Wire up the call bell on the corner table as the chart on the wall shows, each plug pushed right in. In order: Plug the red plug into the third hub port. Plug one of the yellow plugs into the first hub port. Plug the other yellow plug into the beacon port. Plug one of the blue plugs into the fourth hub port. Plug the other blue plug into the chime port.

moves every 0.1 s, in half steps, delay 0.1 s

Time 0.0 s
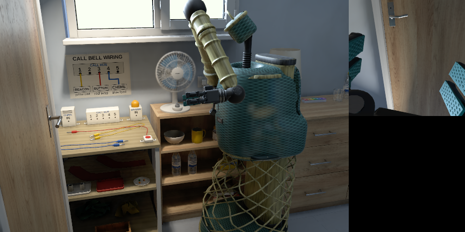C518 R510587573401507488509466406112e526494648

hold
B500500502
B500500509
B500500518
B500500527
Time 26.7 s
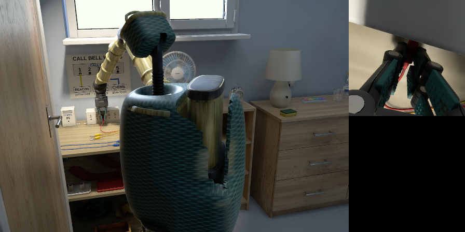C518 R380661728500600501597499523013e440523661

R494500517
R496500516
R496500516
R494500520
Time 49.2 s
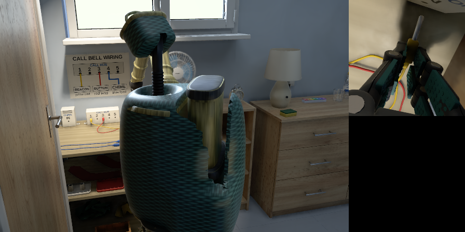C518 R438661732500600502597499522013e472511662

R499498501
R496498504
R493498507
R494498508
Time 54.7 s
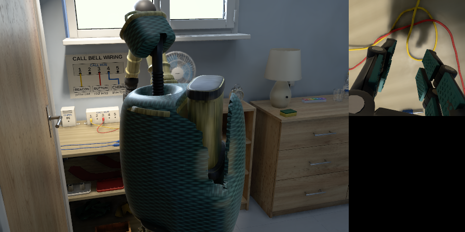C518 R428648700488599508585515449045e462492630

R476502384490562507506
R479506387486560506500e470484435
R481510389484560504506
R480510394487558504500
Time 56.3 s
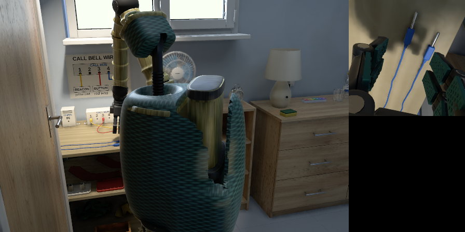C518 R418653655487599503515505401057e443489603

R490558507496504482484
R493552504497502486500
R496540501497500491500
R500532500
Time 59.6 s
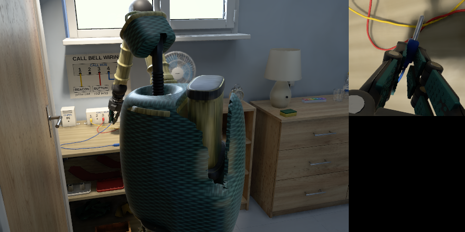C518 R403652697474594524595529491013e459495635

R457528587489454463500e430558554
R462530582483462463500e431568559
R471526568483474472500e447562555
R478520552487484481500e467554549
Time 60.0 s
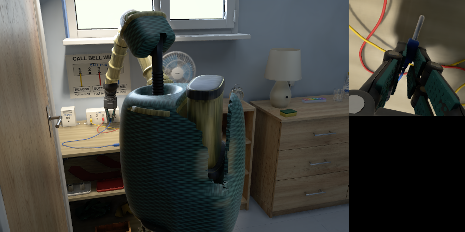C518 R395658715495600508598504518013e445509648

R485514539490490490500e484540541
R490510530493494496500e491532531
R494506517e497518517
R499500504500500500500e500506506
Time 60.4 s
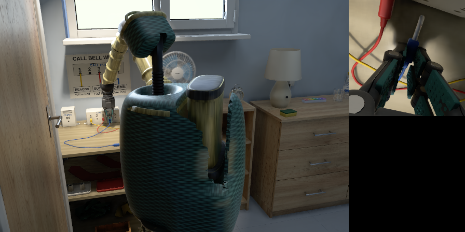C518 R393661722500600502597500523013e443516654

hold
hold
hold
R499500501
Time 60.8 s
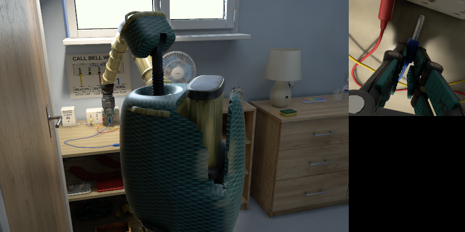C518 R393661722500600502597500523013e443516654

R497498503499500499500
R494498506
R494500508
R497500508
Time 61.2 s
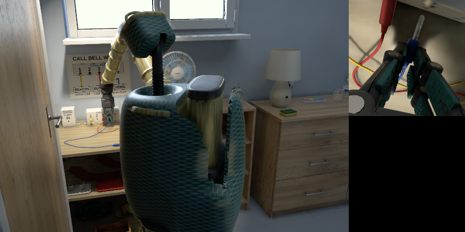C518 R392661723500600501597499523013e442517655

R498498510
R498498510
R497498511
R496498510
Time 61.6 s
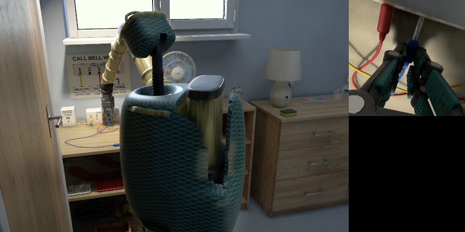C518 R391661726500600501597500523013e442518657

R497498508
R497498508
R497498511
R497498511
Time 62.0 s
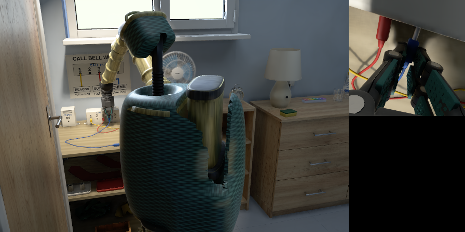C518 R391661728500600501597499523013e442519658

R496498513
R497498511
R497498511
R496500516
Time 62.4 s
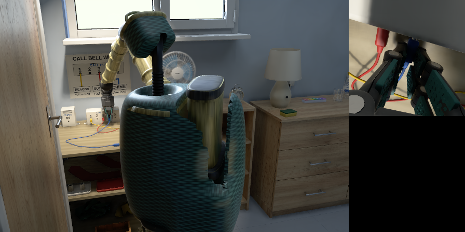C518 R390661729501600500597499523013e442520659

R496500518
R494500520
R494500517
R496500516
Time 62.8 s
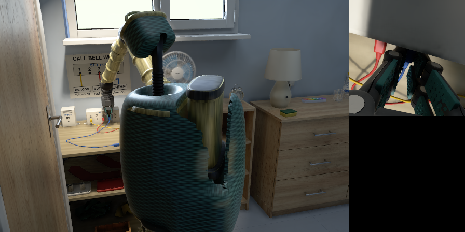C518 R390661732501600500597499523013e441522660

R494500517
R494500520
hold
R494500520
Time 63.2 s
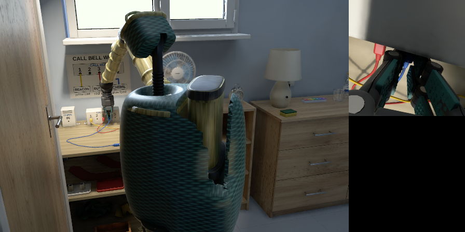C518 R390661732501600499597499523013e441522661

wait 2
R497500508
R500500497
R500500494504500501500
hold
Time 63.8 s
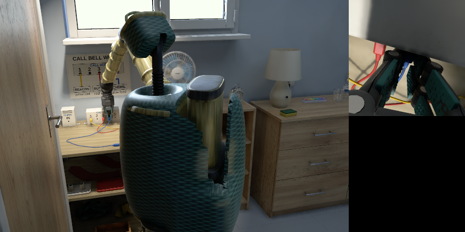C518 R390661732500600501597500523013e442521659

R501498496
hold
R501498496500500500514
hold
hold
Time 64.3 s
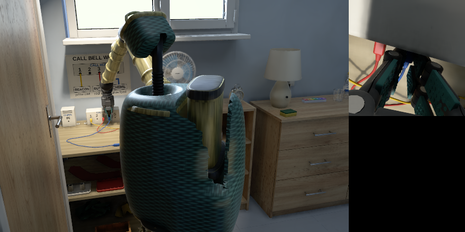C518 R390661732500600501597499523018e441521659

hold
R500496497
R501484493
R504470484500504500500
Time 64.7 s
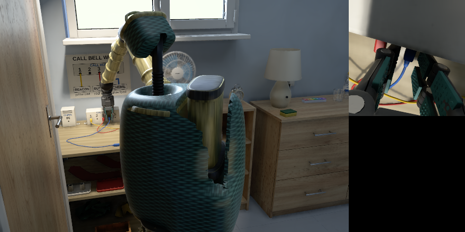C518 R390660731500600501597499523027e442520658

R510456465499512501500
R516446445499522504505
R523446424500536506500
R525450408500548508507
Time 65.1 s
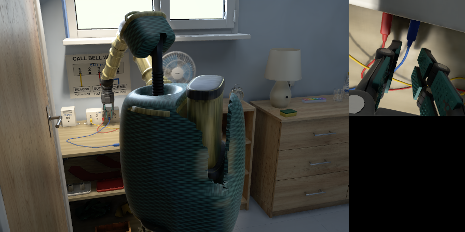C518 R392651722498600501599502510032e445509648

R527456401500554511500
R529458401500554511503
R531458403497554511500
R529462401496556510505e529446410
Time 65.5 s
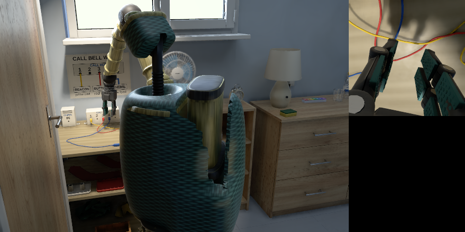C518 R398641701490599504595511471038e450494627

R529474398494556508500e521456413
R529488396490556507505e509466412
R529504396489556506500e497476419
R532518396489556503506e488484425
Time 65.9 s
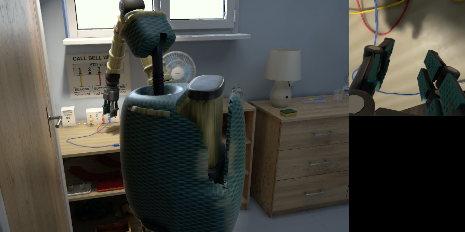C518 R404637679485599506573515433049e452486608

R532522396487556501500e485490431
R529522398487556501505e488492433
R528522403489552500500e491494439
R528520411489548500500
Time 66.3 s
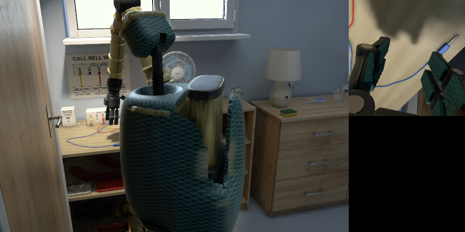C518 R411641656485599504538510408060e450484593

R520516432492536500500
R513510456494522500500
R506504477496512499500
hold
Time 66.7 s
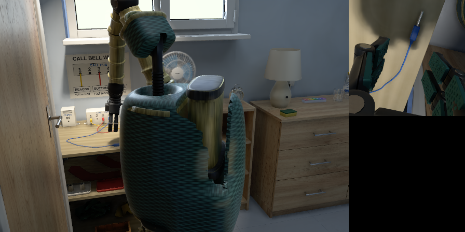C518 R414644643485599503514505401060e449484586

hold
hold
R499516501500498497493
R497534500499498493480
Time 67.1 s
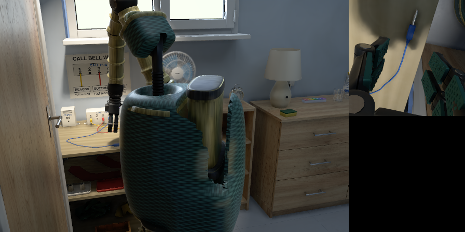C518 R414645643486599503514505401060e447484586

R493558501497500486500
R491572503497498483490
R493570501497498486500
R497558500499500490497
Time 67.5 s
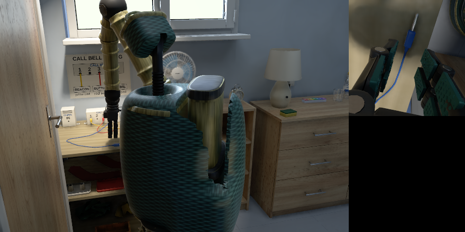C518 R413658643496600500516501401032e430494593

R500544500
R500532500
R500516500500498500500
hold
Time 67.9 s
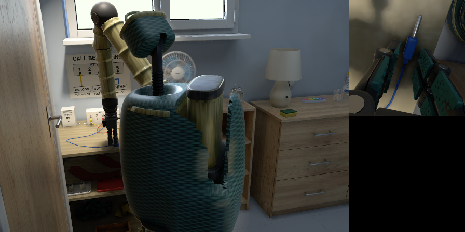C518 R413667644500600500515500401029e424498599

R500498497500500500500
hold
hold
R500504500
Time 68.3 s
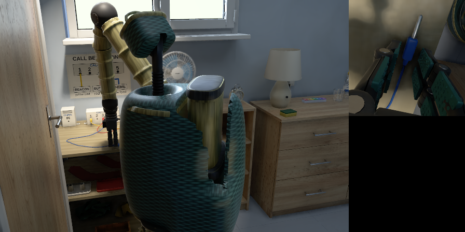C518 R413667644500600500516500401029e424498599

R500508500
R500510500
R500508500
R500508500
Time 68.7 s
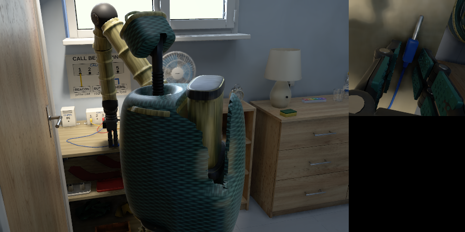C518 R413669644500600500516500401029e424499602

R500508500
R500500500
hold
hold
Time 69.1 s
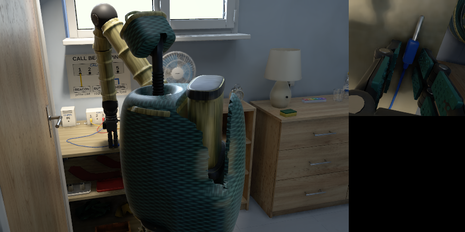C518 R413669644500600500516500401029e424499602

hold
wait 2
R499496499
R499494499500502500471
hold
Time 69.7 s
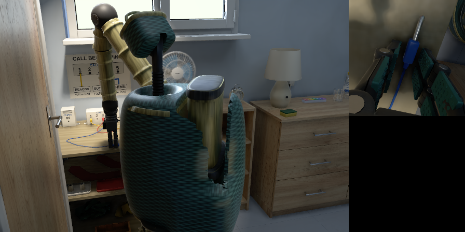C518 R412669644500600500516500401029e424499601

hold
hold
hold
hold
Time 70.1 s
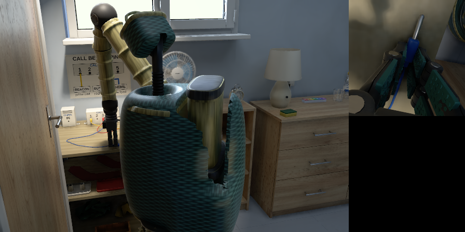C518 R412669644500600500515500401013e424499601

R503482500500498500500
R506462500501496501500
R511438500503490506500
R514424503504480510500
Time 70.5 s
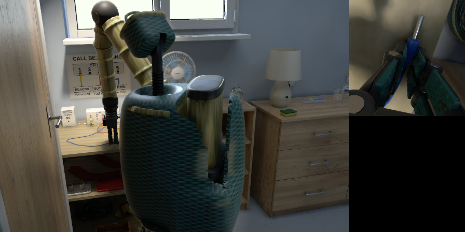C518 R414661644498600501519502402013e430494594

R504422513505466517500
R483430522508452523500
R449460539510448521500
R420490553511448517500
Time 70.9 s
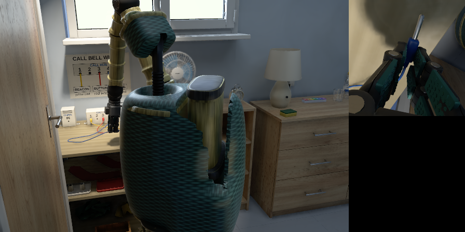C518 R410647649482598504548512413013e453484600

R402508560513450513500
R403508558514452514500
R406506556515452516500
R405506557517452514500
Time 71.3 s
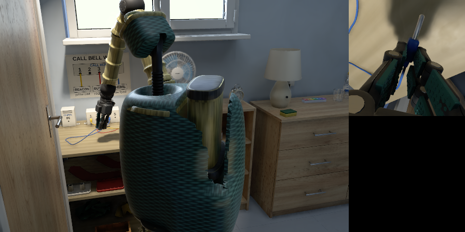C518 R389648662472596505575525439013e454490620

R403508558518452513500
R403508556520452514500
R405506557520454514500
R406508558521456510500
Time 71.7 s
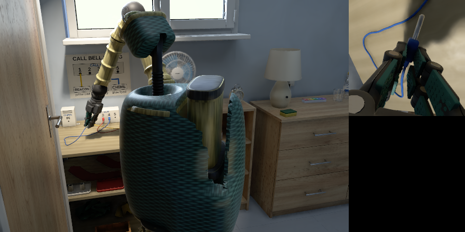C518 R368650675462592506589538474013e451499637

R405512557517462497500
R406516556514466483500
R407518554512470472500e376554470
R410522554509474466500e370566465
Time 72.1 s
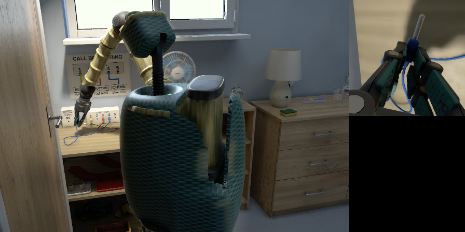C518 R348654688471596506596529503013e432510638

R413522554506476463500
R419522551503476466500
R439518546500482475500
R460516542499490484500
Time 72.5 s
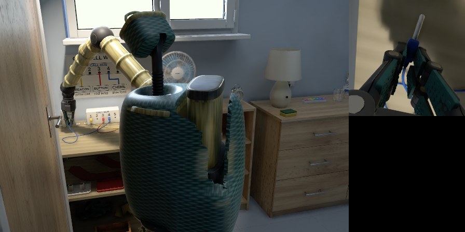C518 R331658700495600504598504520013e408528635

R474512534497494491500
R483510525496496496500
R493506515
hold
